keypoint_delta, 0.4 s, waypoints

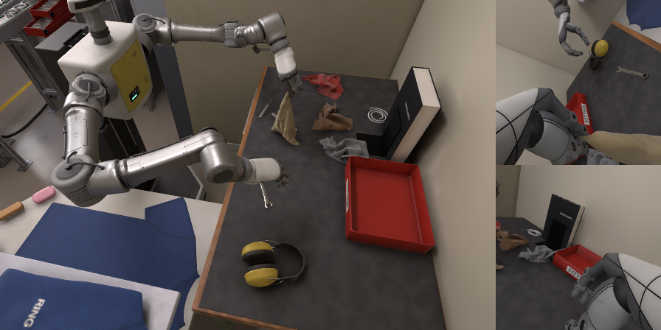R 58 699 505, 13 95 28, 98 -17 11, 30, tips 15 27 134, 25 73 135, 6 74 135, -11 74 131. L 163 650 860, 46 88 -5, -3 7 100, 0, tips 18 -46 134, 27 -54 136, 6 -50 135, -11 -52 132. Base. Camera 1820, -1 78 62, 100 1 0

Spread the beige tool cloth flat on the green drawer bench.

R500500500504499501495500500t500500500i500500500m500499500r500500500 L473527479494504505494503496t502483493i496512495m501503498r500500500
